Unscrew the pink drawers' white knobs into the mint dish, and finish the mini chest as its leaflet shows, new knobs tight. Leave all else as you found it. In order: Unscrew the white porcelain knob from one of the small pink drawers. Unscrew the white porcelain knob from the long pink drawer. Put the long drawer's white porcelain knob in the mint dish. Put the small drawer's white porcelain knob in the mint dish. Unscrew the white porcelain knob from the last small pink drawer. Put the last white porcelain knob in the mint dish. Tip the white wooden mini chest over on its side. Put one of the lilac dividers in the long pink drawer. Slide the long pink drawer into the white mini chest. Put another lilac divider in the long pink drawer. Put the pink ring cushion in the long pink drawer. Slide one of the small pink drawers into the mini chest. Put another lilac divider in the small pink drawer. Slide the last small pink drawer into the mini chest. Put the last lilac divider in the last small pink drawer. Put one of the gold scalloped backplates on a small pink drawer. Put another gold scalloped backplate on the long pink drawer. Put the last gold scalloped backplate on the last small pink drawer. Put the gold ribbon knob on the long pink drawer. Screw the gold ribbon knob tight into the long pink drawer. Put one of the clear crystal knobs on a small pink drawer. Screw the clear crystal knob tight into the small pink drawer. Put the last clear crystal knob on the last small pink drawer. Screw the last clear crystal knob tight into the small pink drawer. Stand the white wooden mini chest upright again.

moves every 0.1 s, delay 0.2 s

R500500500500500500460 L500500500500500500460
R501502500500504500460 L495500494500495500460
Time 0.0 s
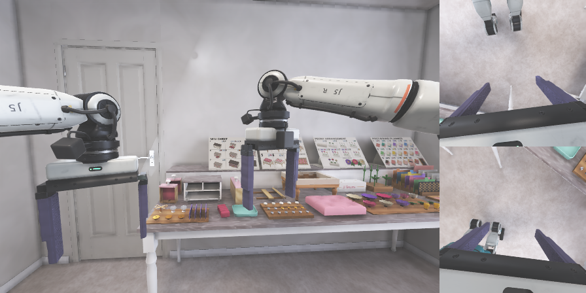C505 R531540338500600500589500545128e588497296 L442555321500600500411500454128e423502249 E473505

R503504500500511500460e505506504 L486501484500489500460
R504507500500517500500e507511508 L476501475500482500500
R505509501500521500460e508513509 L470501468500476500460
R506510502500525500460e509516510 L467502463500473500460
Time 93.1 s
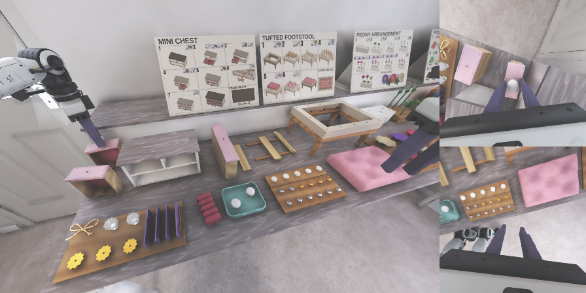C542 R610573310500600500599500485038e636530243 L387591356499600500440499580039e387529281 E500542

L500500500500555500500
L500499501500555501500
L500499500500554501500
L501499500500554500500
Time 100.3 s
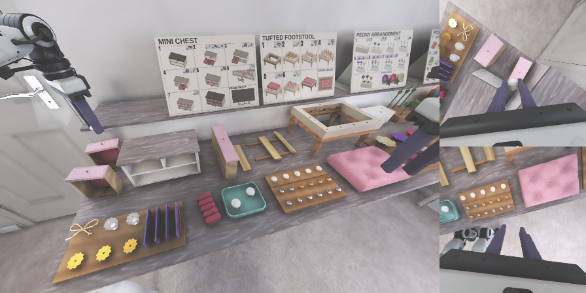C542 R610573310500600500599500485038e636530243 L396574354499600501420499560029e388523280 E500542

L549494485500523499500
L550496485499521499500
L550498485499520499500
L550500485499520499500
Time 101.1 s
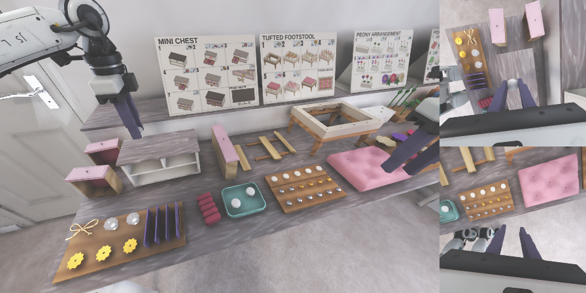C542 R610573310500600500599500485038e636530243 L440569341500600501479499598029e393519284 E500542

L549506486499519499500
L549508485500519499500
L549509485500519499500
L548511486500519500500
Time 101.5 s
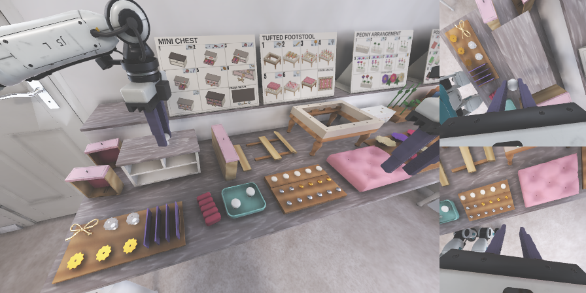C542 R610573310500600500599500485038e636530243 L462571334500600500508500600029e403518291 E500542

L548513486500519500500e531501512
L547516486500521499500e531504511
L545519486500522499500e532507510
L543523487500523499500
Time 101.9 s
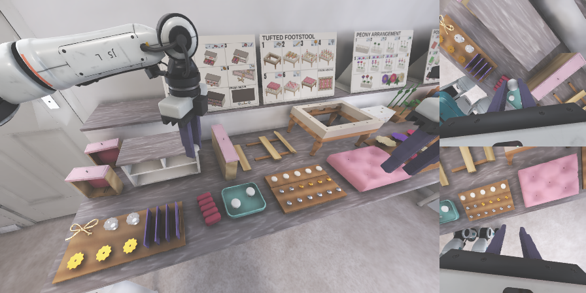C542 R610573310500600500599500485038e636530243 L484576328499600500537500593029e417519297 E500542

L541527488500525499500
L535533490500527499500
L529536492500527499500
L520534494501523499500
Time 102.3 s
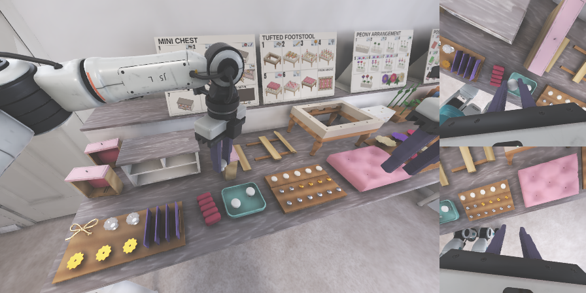C542 R610573310500600500599500485038e636530243 L503586322500600500568500573029e431523301 E500542

L512528497501518499500
L505516499500510499500
L501505499500503500500
hold
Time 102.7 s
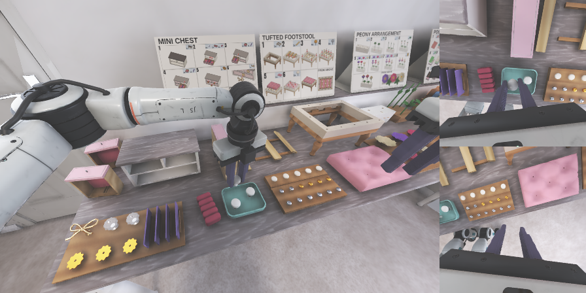C542 R610573310500600500599500485038e636530243 L513601319500600500590500544029e439531303 E500542

hold
hold
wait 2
L500511500
L500523499
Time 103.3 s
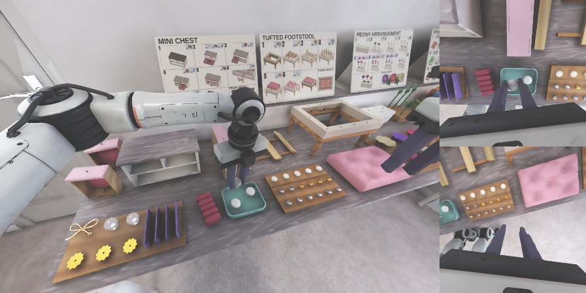C542 R610573310500600500599500485038e636530243 L513602319500600500591500542029e440532303 E500542

L500525499500501500500
L500522499
L500521500
L500519500
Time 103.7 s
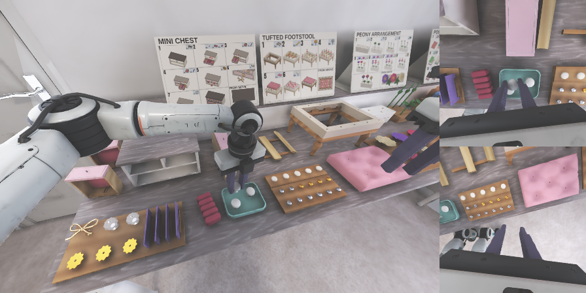C542 R610573310500600500599500485038e636530243 L513610319500600500591500541029e440536303 E500542

L500512500
hold
hold
hold
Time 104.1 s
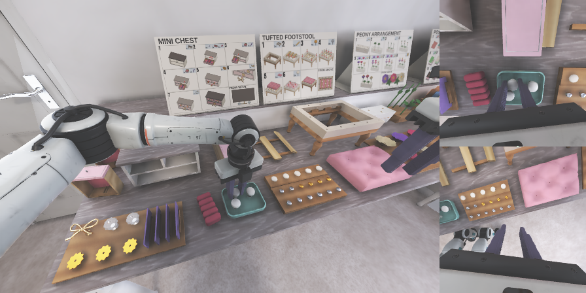C542 R610573310500600500599500485038e636530243 L513617319500600500591500541029e440540303 E500542

L500500500500500500510
L500500500500500500508
hold
hold
hold
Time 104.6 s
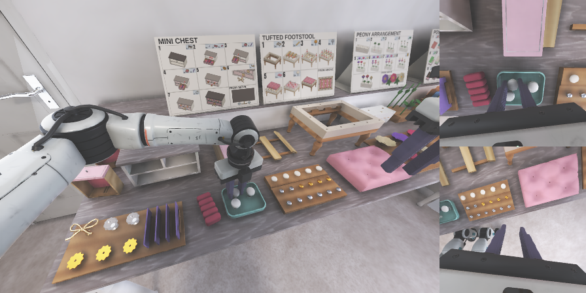C542 R610573310500600500599500485038e636530243 L513618319500600500591500541039e440540303 E500542

hold
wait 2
L500490500
L500480500
L500474500
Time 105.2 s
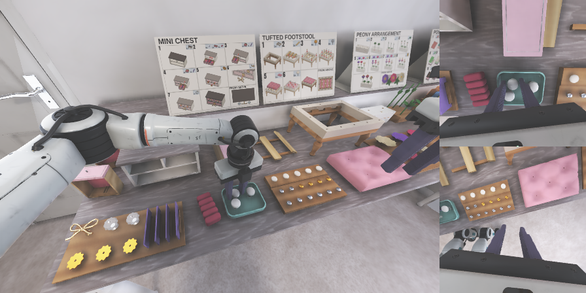C542 R610573310500600500599500485038e636530243 L513617319500600500591500541037e440540303 E500542

L500472500
L500474500
L500479500
L500489500
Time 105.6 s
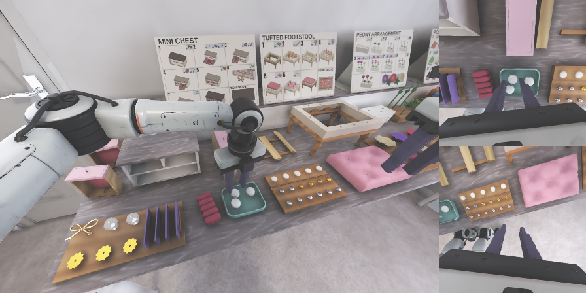C542 R610573310500600500599500485038e636530243 L513605319500600500591499541037e440535303 E500542

L500497500
hold
hold
B500500505
B500500518
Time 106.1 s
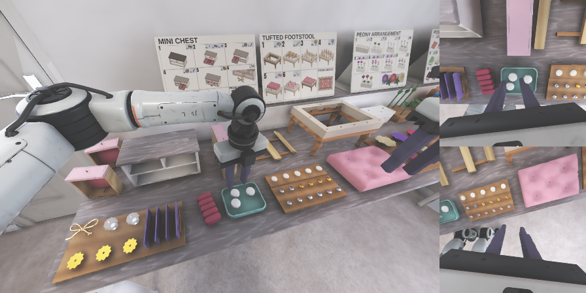C542 R610573310500600500599500485038e636530243 L513601319500600500591500541037e439532303 E500542

B500500535
R498500501 L499500501 B500500550
L499500501500499500500 B500500558
L499500500 B500500559
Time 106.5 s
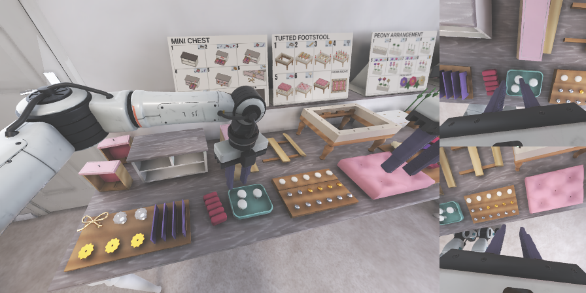C542 R610573310500600500599500485038e636530241 L513601319500600500591500541037e441532304 E500542

R500500500 B500500552
B500500539
R501500500 B500500521
R502500499 L501500500
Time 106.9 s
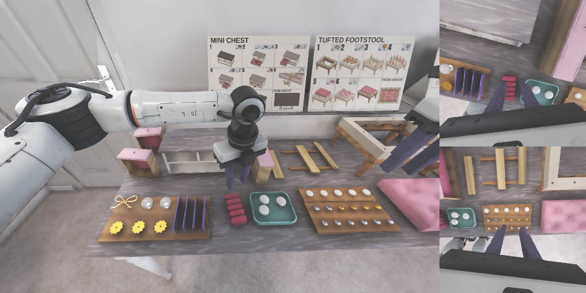C542 R610573310500600500599500485038e636530242 L513601319500600500591500542037e441532303 E500542

L502500500
hold
hold
hold
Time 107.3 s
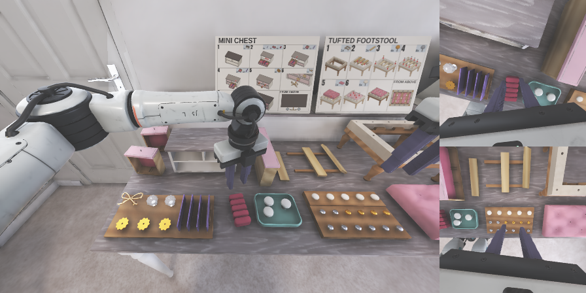C542 R610573310500600500599500485038e636530244 L513601319500600500591500542037e439532303 E500542

R488502506502512502462 L497489503503503498462
R474504513505524504500 L492478506507506496500
R463505519506533506500 L482474511509507495500
R457506523507541509500 L474474515510508495500
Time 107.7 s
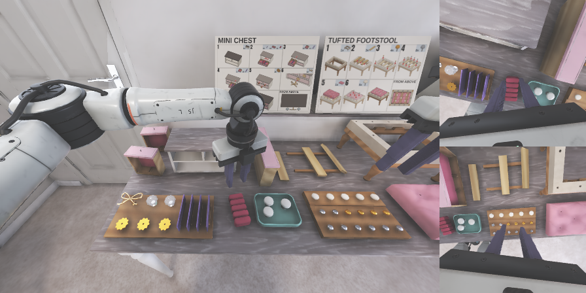C542 R606573312498600502596502473038e635530244 L512598320502600504592497539037e438531302 E500542

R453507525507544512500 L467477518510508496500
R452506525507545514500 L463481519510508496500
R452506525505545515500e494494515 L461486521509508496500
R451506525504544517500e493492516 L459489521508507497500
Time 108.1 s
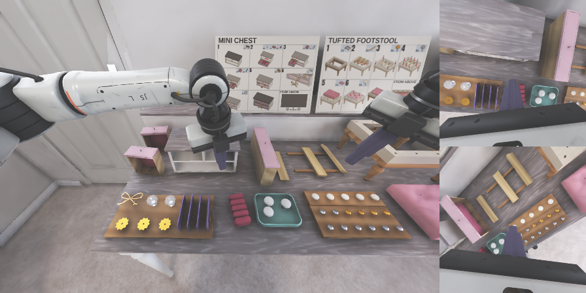C542 R587576322490598516561519423000e634529249 L500587327511598518595485526000e422525300 E500542

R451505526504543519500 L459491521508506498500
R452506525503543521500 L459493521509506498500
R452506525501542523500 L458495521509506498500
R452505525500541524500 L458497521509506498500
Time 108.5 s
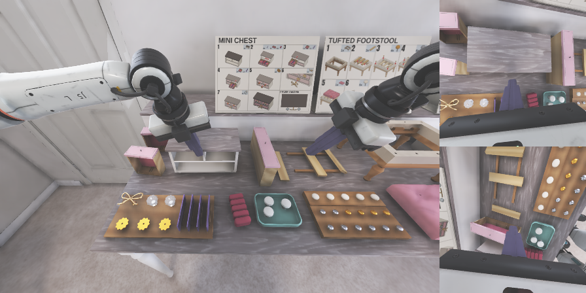C542 R565579333482593531493530405000e631526257 L482582336518594530597477513000e401526292 E500542

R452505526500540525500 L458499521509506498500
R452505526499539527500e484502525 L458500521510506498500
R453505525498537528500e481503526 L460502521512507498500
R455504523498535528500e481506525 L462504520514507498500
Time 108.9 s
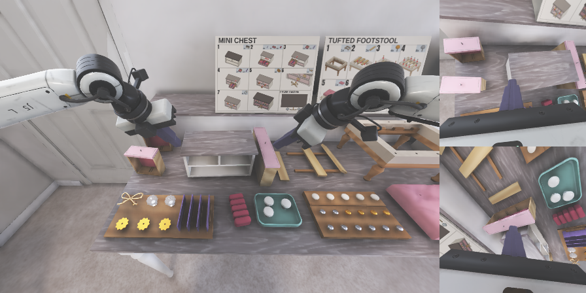C542 R544582344473585545430514430000e624526268 L462581345525588541596473500000e385531279 E500542

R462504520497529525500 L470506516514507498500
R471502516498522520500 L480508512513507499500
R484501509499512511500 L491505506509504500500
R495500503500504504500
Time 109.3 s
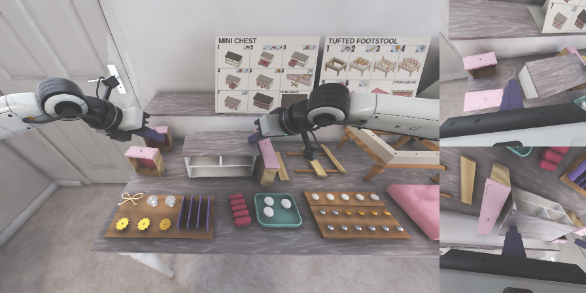C542 R526584353466576555406479472000e616529280 L448583353532577555595472483000e373537265 E500542

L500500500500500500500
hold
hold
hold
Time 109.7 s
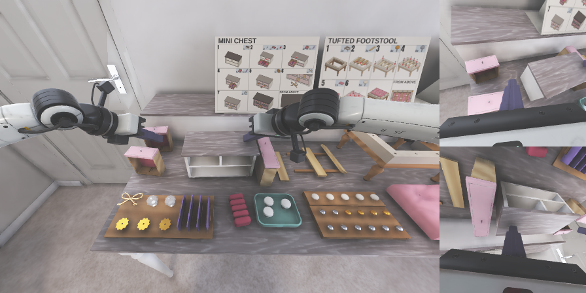C542 R523584354466574558406473479000e614531282 L446584354534574558594473479000e371539261 E500542

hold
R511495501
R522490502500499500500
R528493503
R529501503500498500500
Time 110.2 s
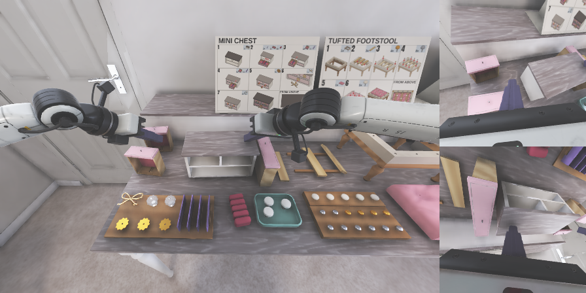C542 R525583354466574558406473479000e615530281 L446584354534574558594473480000e371539261 E500542

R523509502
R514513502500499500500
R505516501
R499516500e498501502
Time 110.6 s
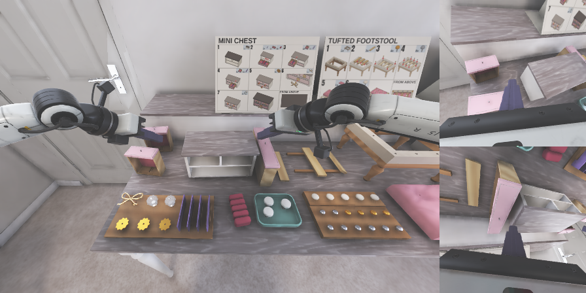C542 R536583356464574557407473476000e622532273 L446584354534574558594473480000e371539261 E500542

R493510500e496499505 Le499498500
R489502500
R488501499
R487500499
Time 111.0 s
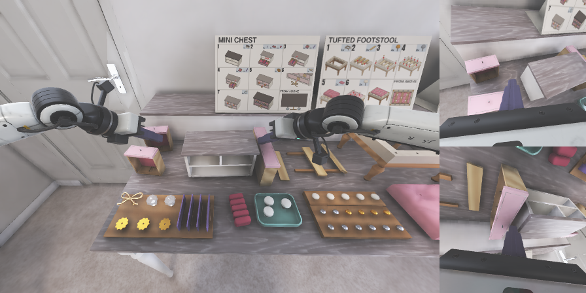C542 R537588356464574557407473476000e622533273 L446584354534574558594473480000e371538261 E500542

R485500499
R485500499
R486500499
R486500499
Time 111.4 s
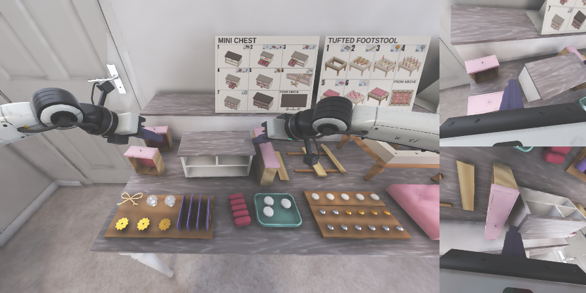C542 R531589356464574557407473476000e619533277 L446584354534574558594473480000e371538261 E500542

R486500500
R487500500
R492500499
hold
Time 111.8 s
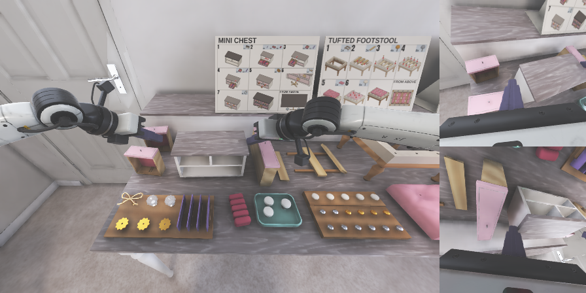C542 R526589356464574557407473476000e615533281 L446584354534574558594473480000e371538261 E500542

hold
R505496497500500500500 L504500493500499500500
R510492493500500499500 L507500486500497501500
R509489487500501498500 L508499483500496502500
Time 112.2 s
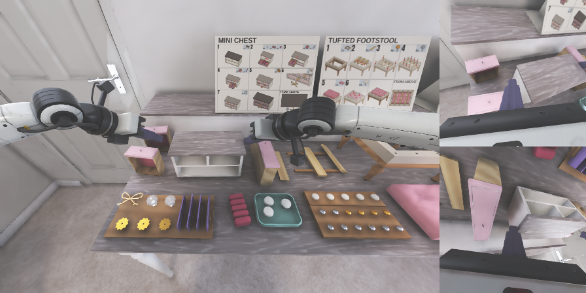C542 R524589355464574557407473476000e614533282 L446584354534574558594473480000e371538261 E500542

R504488484500502498500 L508499485500497502500
R501492490 L505500491
hold
L500501500500500500500
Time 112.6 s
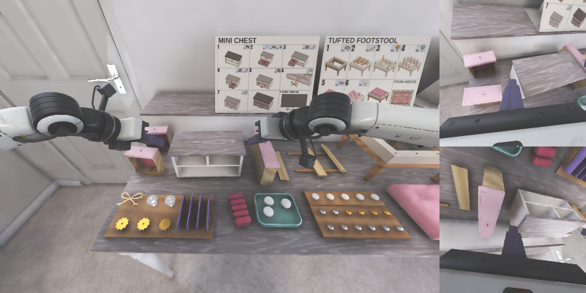C542 R527584350466575557406475477000e617531278 L449584348529575560596475484000e371537261 E500542

hold
hold
R499512499e499501501 L502512500
R497524499 L504524501
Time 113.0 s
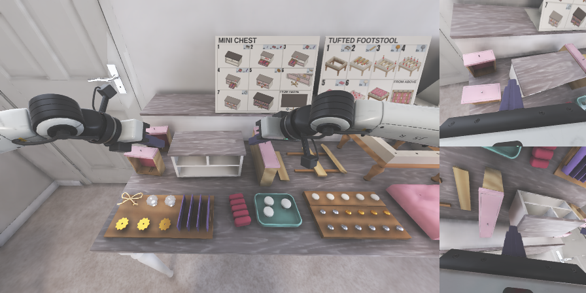C542 R527584350467575557406475478000e617531278 L450584347529575560596476484000e371537261 E500542

R495529500500501499500 L505529502
R494528500 L506528502500501500500
R493523499 L508523501
R492516499 L509516500
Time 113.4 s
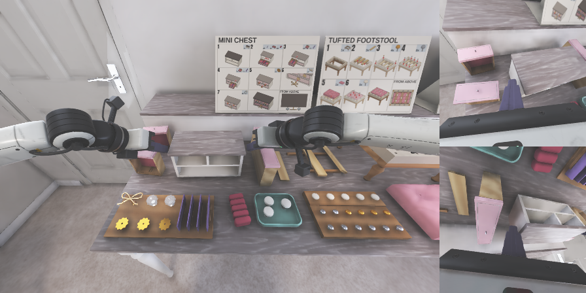C542 R526592349468575558405476478000e616534280 L451592347529575560596476484000e372540262 E500542

R495508500 L506508500
hold
hold
hold
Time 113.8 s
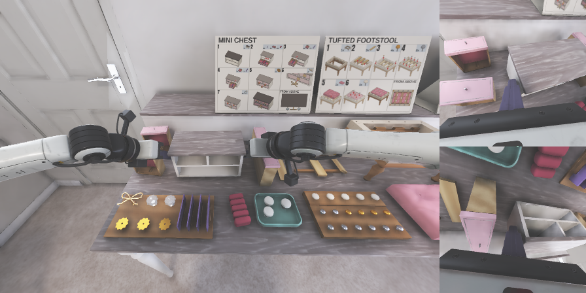C542 R523600349468575558405476479000e614538282 L455600347530575559596475483000e373543264 E500542

R497500500 L502499500
R494500500 L505499500
R493500500 L507500500
R491500500 L509500500
R491500500 L509500500
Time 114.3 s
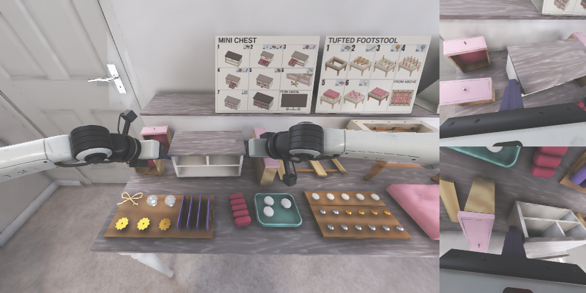C542 R523600349469575558405477479000e613538283 L455600348529575559596476484000e374544265 E500542

R491500499
L510500500
R490500499
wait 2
R490497499 L510497500
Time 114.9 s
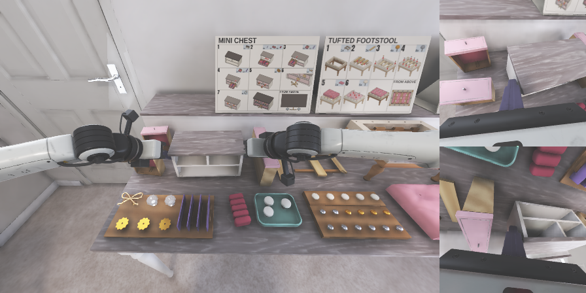C542 R522600350470576558405477480000e612538284 L455600348527575560596477485000e374544266 E500542

R490492499 L510492500
R490487499 L510487500
R490482498 L511483499
R490485498 L511485498
hold
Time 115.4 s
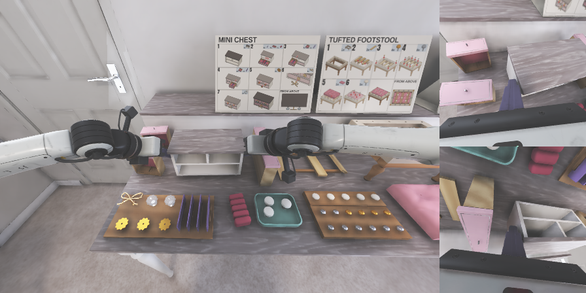C542 R522597349470576557404478481000e612537284 L455597348527576559596477486000e374543266 E500542

hold
hold
R489495498 L511495499
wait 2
R489494496499498502500 L512494498499502498500
R489491494494498502500 L512491495494502498500
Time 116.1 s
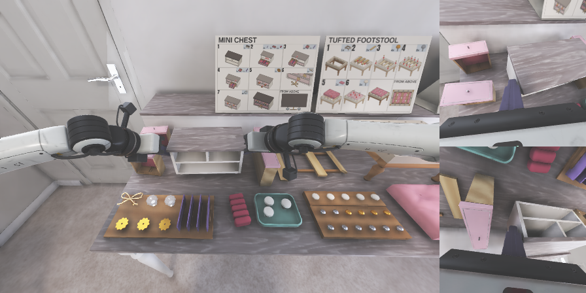C542 R522595349471576557404478481000e612535284 L455595348527576559596477486000e374542266 E500542

R489489492491497502500 L513488493491503498500
R488488491490497502500 L513488492490503498500
R488489491490498502500 L512489492490502498500
R488489491490498502500 L512489492490502498500
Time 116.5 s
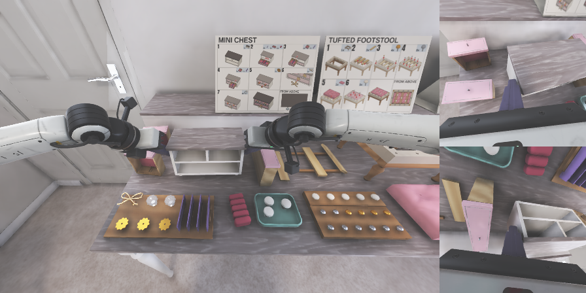C542 R522594348471582549404476483000e611533284 L455594346527582551596476488000e376540268 E500542

R488490492490497502500 L512490492490503498500
R488490492490497502500 L512490492490503497500
R489491491490498502500 L512492492490502497500
R489492491490498502500 L512492493490502498500
